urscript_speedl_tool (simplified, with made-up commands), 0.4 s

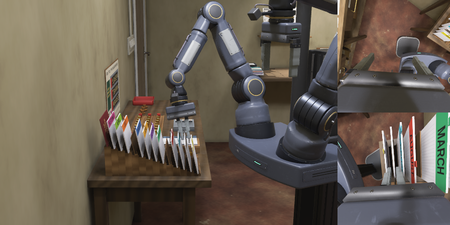R 58 497 1541, 16 92 -34, -98 18 2, 13. L 289 175 1115, 0 100 0, -37 0 93, 110. Base. Camera 619, 0 25 97, 100 1 0

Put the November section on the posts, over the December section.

right: speedl(in_tool([0.000, -0.001, -0.001, 0.00, 0.00, 0.00]), a=5)
right: rq_move(255)
left: speedl(in_tool([0.000, 0.000, 0.000, 0.00, 0.00, 0.00]), a=5)
left: rq_move(0)
set_base([0.000, 0.000, 0.000])
